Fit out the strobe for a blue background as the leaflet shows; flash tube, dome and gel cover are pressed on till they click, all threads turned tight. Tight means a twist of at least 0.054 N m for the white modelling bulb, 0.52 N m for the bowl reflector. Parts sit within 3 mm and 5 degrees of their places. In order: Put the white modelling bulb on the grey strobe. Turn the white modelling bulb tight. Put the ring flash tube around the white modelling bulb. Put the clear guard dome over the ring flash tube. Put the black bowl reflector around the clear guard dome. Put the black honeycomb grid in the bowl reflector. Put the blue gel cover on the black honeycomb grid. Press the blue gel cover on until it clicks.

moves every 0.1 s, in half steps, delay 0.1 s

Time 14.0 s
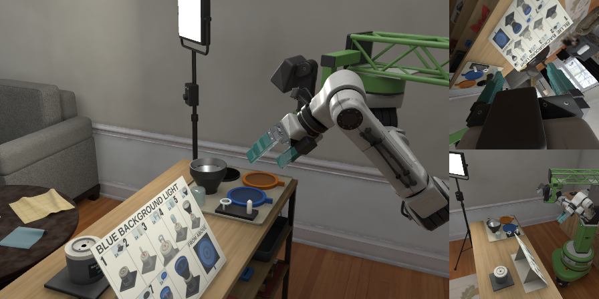C521 R523592478438574526430463439094e614610465

R500462500e500462500
R500460500e500462500
R500460500e500460500
R500462500e501462502
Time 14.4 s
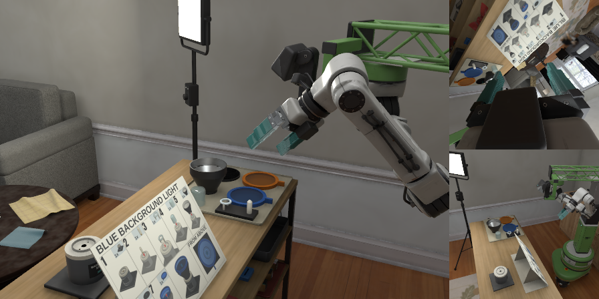C521 R523585478438574526430463439094e614604465

R500456500e500456500
R500456500e500456500
R500456500e500458500
R500458500e500458500
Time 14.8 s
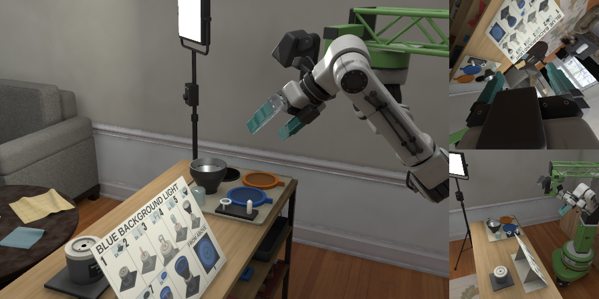C521 R523575478438574526430463439094e614593465

R500456500e500458500
R500458500e500458500
R501458502e500458500
R501460502e500460500
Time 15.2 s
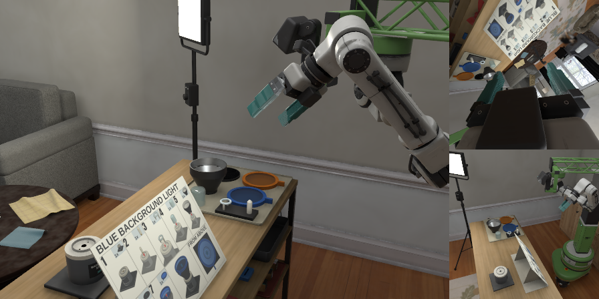C521 R523566478438574526430463439094e614584465

R502460499e500462500
R500462500e500464500
R500464500e500464500
R500468500e501466502
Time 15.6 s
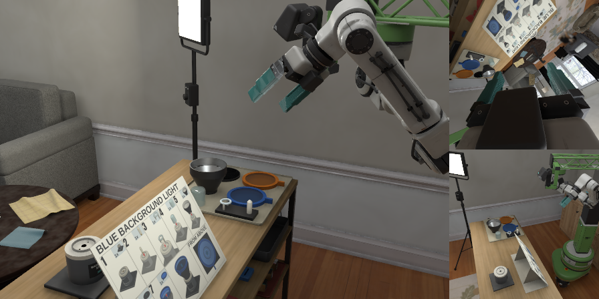C521 R523558478438574526430463439094e614576465

R500476500e504472502
R500486500
hold
hold
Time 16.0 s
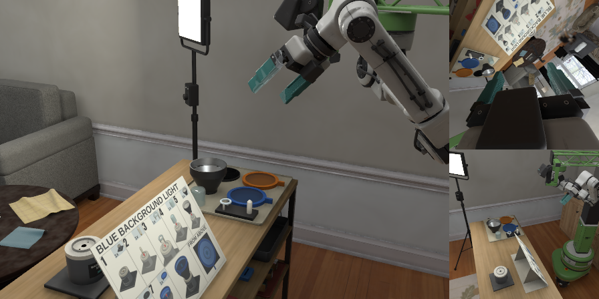C521 R523555478438574526430463439094e615573466

hold
hold
hold
B504506500
B510517500
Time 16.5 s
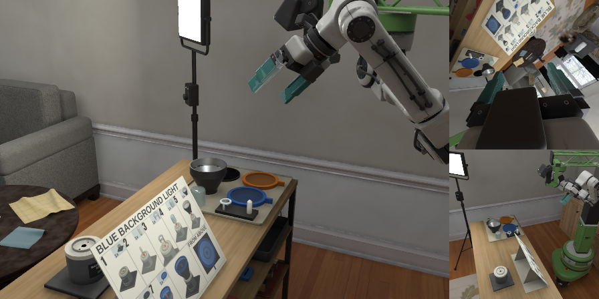C521 R522555478438574526430462439094e613573465

B516529500
B521539500
B525546500
B528551500
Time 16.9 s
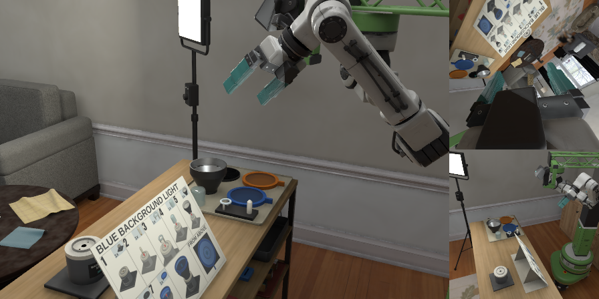C521 R504555472438574526430463439094e596573459

B529553500
B528551500
B526547500
B522540500
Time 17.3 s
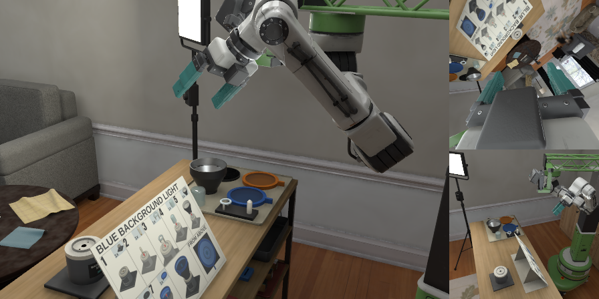C521 R483555465438574526430463439094e578573453

B517531500
B511520500
hold
hold
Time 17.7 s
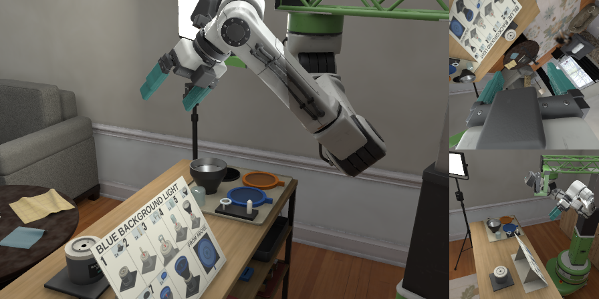C521 R470555460438574526430463439094e562572448

hold
hold
hold
hold
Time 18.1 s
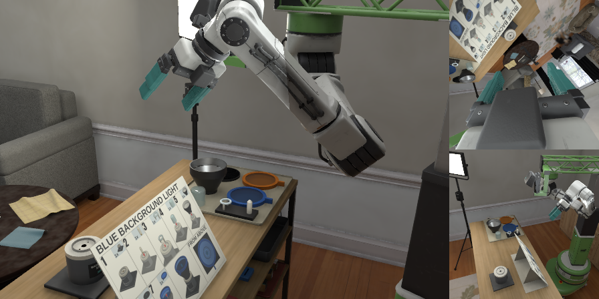C521 R470555461438574526430463439094e562573448

hold
hold
Re513486498
Re537464497
Re551446497
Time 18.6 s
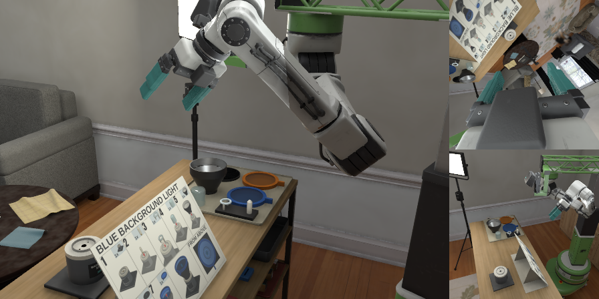C521 R470555461438574526430463439094e563572448

Re548444500
Re550442503
Re541442504
hold
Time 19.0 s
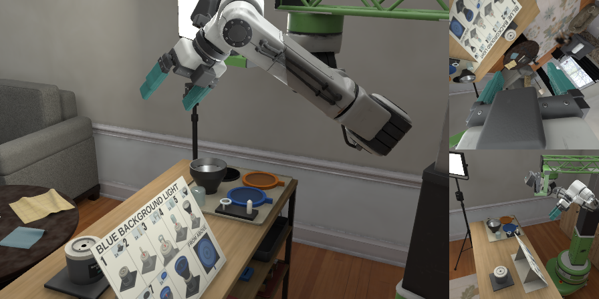C521 R471555461438574526430463439094e576557448

Re511486502
hold
hold
hold
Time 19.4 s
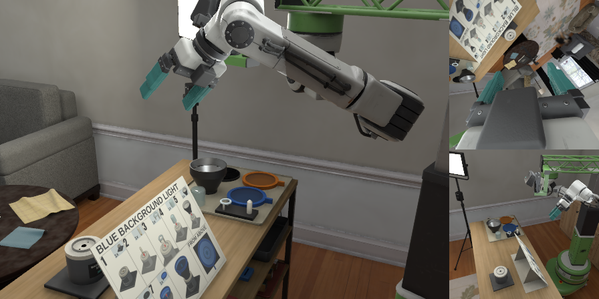C521 R471555461438574526430463439094e577555448

hold
R491494516500500500460
R482492534494500499460
R470508563479500490460
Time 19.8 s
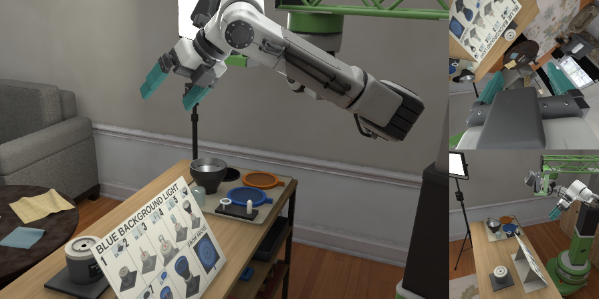C521 R469554463438574526430463439094e575554448

R463530585463500481500e452416496
R463550596449504474460e429390502
R470560596441508469460e401376513
R479562598444514470465e385388521
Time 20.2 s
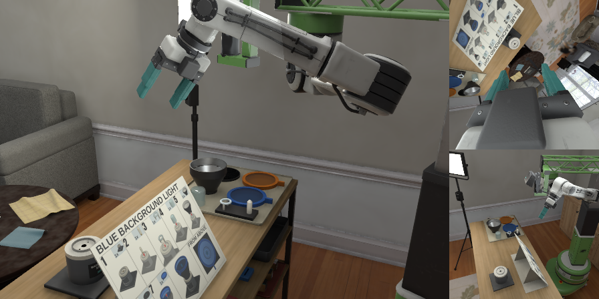C521 R462562480450587503423458452063e561533448

R483564600456520477500e380414529
R488552580474518486500e411456521
R496526541e455492508
Re490504499
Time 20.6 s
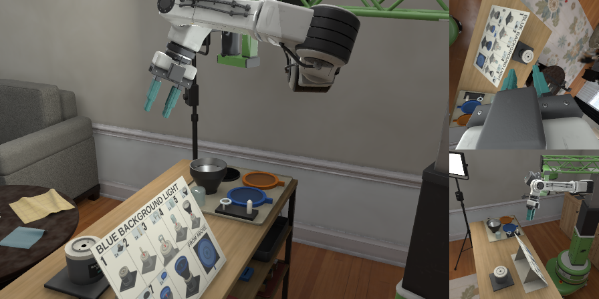C521 R459573497462591484413459473032e544522452

R500498500
hold
R500500500500502500500
hold
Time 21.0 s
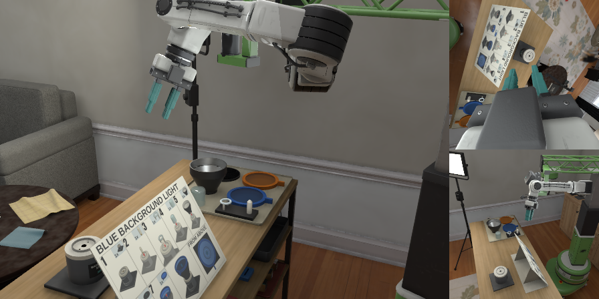C521 R459574498462591484413459474032e542522452

hold
R491518501506496501500
R481540503511490505500
R465570509517484508500e476550489
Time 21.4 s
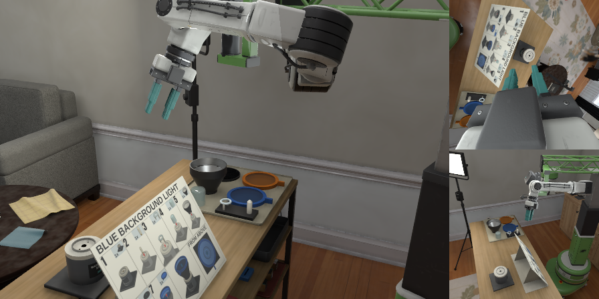C521 R458575498462591485413459473032e542523452

R454590518523480509500e465570487
R451602535527480508500e454580492
R452602551528480510500
R458596567527482508500
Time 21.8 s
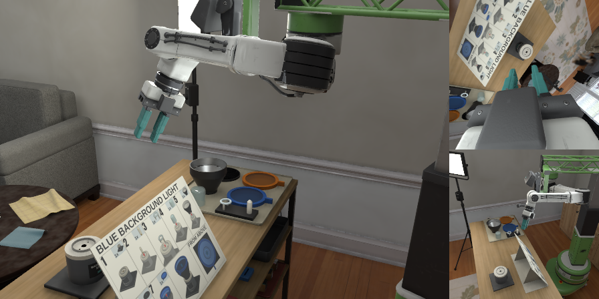C521 R449595503458591495421461453032e532541450

R464584576524486508500e443600509
R477568578519490504500e450638519
R487550571514494503500e464664526
R491542566512496504500e473658539
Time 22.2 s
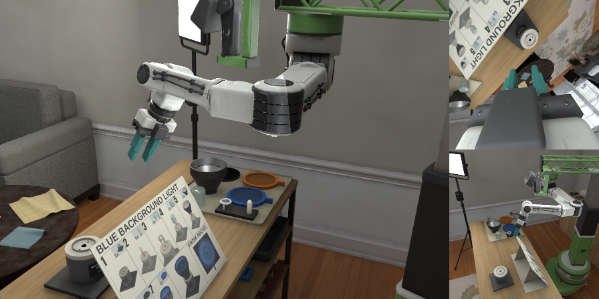C521 R442612518454589505427466440032e522568454

R494544578509500503500e472650555
R502550600509504503500e466646575
R510550613508508502500e469642590
R520546617506510501500e478636604
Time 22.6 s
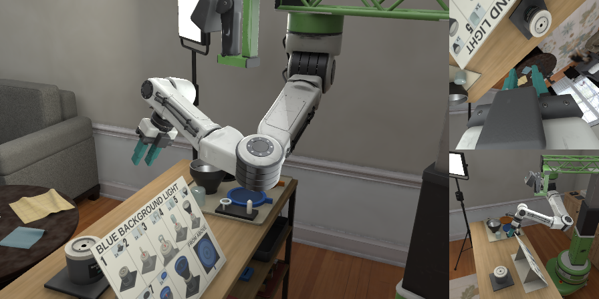C521 R441622537453587513427469438032e516599468

R530542617501516502500e488624611
R539542616497520502500e488588594
R547540610492526503500e490564583
R556538607489530502500e489546570
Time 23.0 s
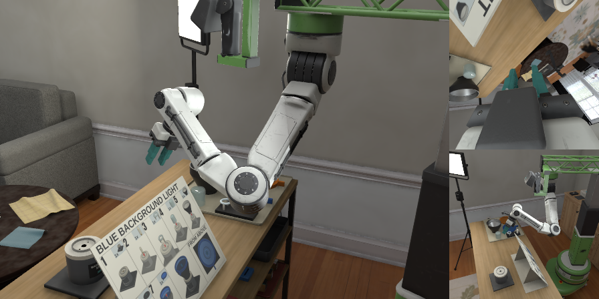C521 R448631561454587518421469448032e513619488

R568538602487534502500e482526553
R575540594484538501500e473508539
R584542586481544501500e468500535
R591544579478548500500e467498537
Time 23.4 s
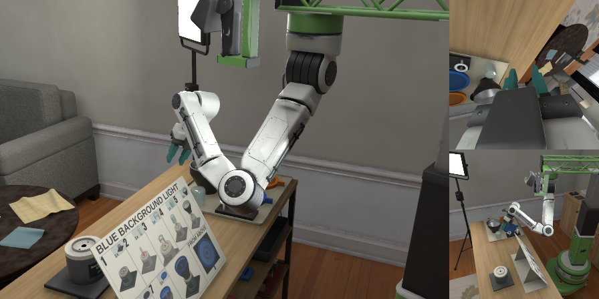C521 R462639581458588521411464473032e508623498

R597544570476552499500e466496539
R602548559474556498500e466494542
R607552549473558496500e467494541
R610554540474560493500e469496544
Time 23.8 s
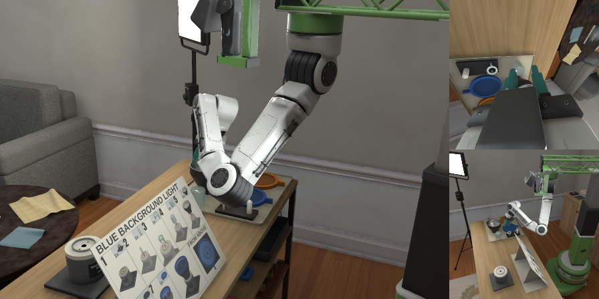C521 R480648594465592519408463510032e503622504

R611558530472562490500e473498547
R613564521472562487500e468492550
R611566515475560483500e469492552
R606570511476558478500e482502553
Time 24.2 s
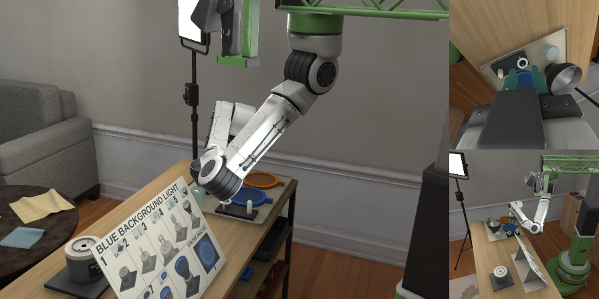C521 R506662601480597512424477560032e495620517

R588564509479548476500e496510548
R564552510482532476500
R538532506489518483500
R517514503
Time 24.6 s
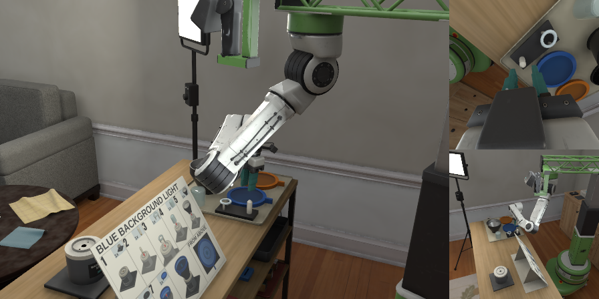C521 R521673603496600502442496581032e494622524

R503502501
hold
hold
hold
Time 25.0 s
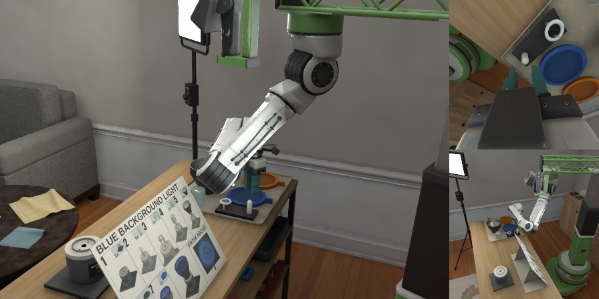C521 R523675603499600500445499583032e495623526

hold
hold
R497498499
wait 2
R501504502499500498500
R501518502
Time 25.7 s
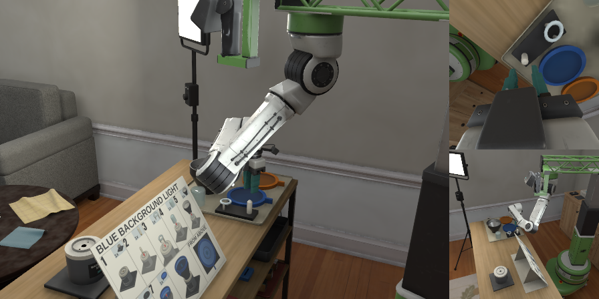C521 R523675603499600500445499583032e495623526

R498534501
R498550501
R498560501
R500558500
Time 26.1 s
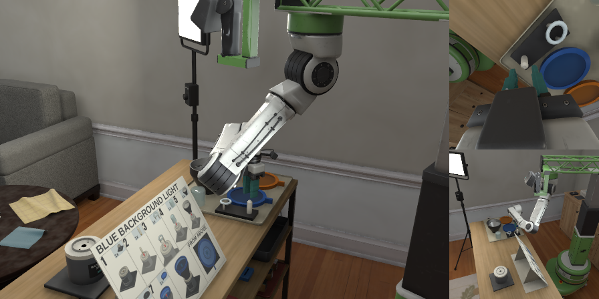C521 R523683604500600500445500583032e497625525

R500552500
R500540500e504502499
R500526500500500500483
R500512500
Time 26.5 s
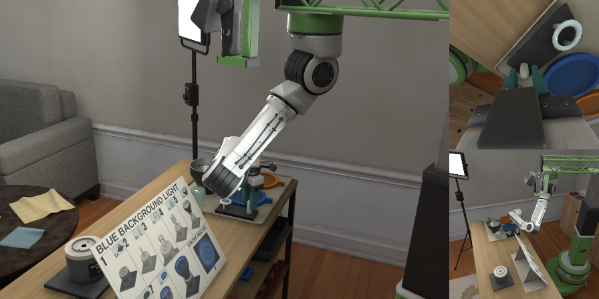C521 R523693604500600500445500583032e499626525

hold
hold
hold
hold
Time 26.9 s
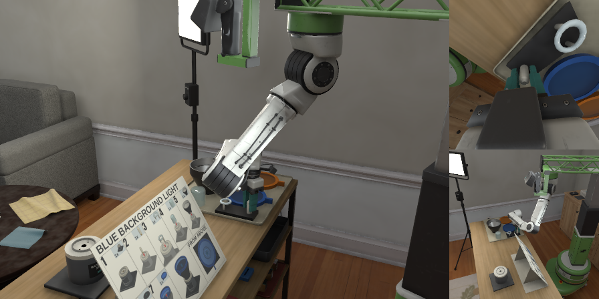C521 R523694604500600500445500583021e499626525

R500498500
R500490500
R500480500
R500466500
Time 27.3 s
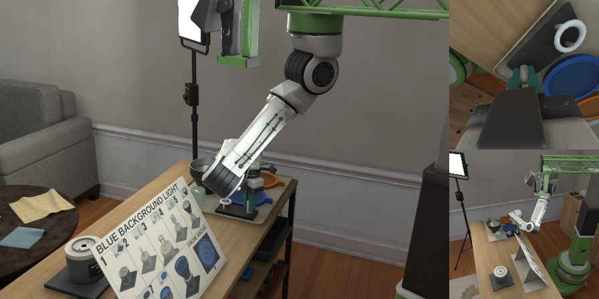C521 R523693604500600500445500583018e499626525

R500454500
R500452500
R500460500
R500476500
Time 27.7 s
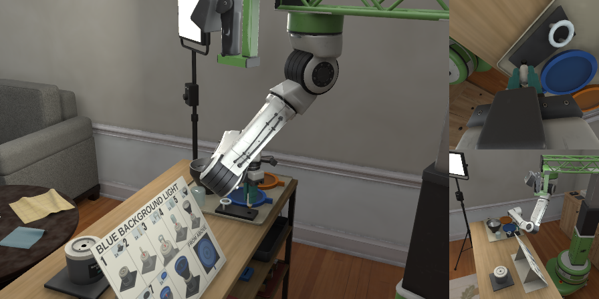C521 R523685604500600500445500583018e497625525

hold
hold
hold
R479480504503498505500
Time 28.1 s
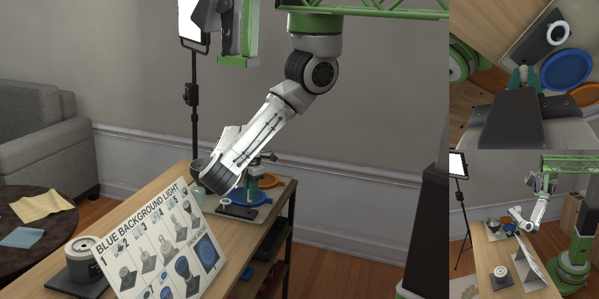C521 R523682604500600500445500583018e497624525

R454460507509494511500
R426456504520488520500e479472461
R409464500531482525500e487470434
R400472497537472526500e505476417
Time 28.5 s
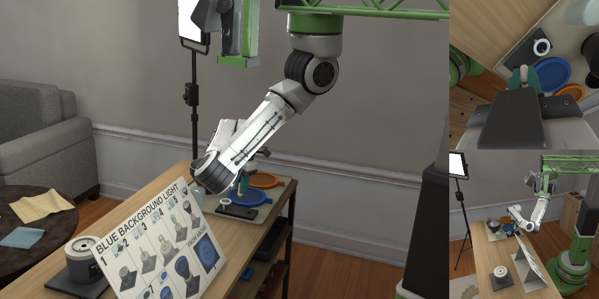C521 R511675605490599510440486579018e494621521

R396476492536466522500
R394478489529462514500
R392480485520462508500
R392480483511460502500e510498479
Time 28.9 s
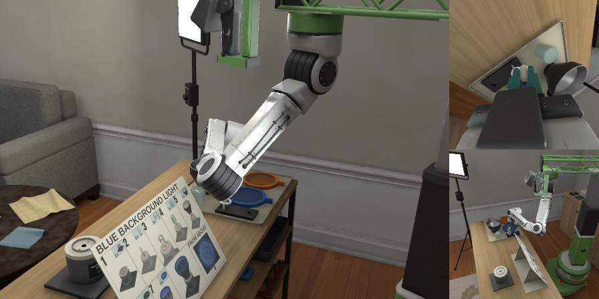C521 R487670603471592527425461553018e498618504

R394482477507460500500e502496489
R394482470506460498500e503498491
R396484463508460497500e505498489
R397484458509460499500e503498491
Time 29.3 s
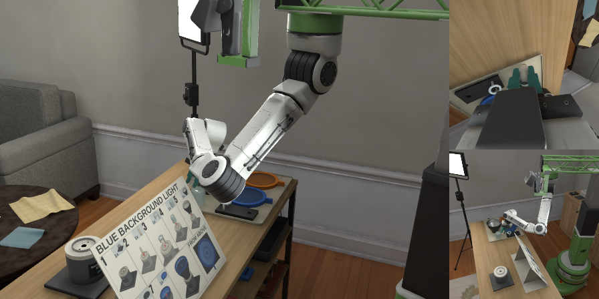C521 R467667598465591523414460531018e499617502

R401484453507462500500e503498491
R404486446507462500500e503496491
R408486441507460500500e504496488
R411486434509460499500e504496488
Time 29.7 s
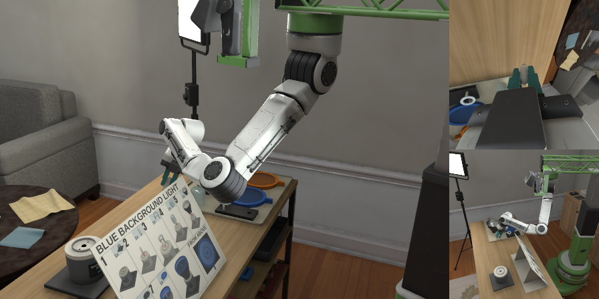C521 R444664586460590516408460500018e500616499

R415488429509460499500e506496487
R420488423507462500500e507496486
R426490417507462500500e508496483
R431490414508462502500e518510491
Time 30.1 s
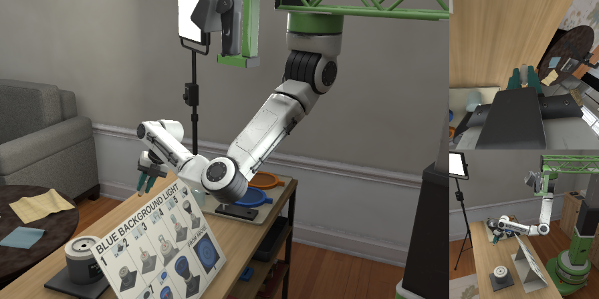C521 R429661572458590511411461475018e500616497

R435490409508460502500e523520499
R442494406510460501500e519514497
R447494403509460499500e509500489
R451494401509462492500e491484487
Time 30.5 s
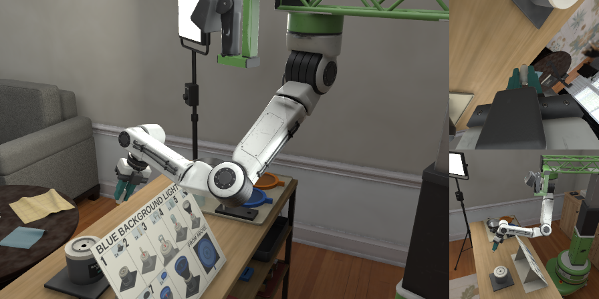C521 R416660553456589505422464448018e504618496

R452496400510464479500e472468490
R454498398508466466500e448450498
R460498400509470456500e431434508
R466498405506476455500
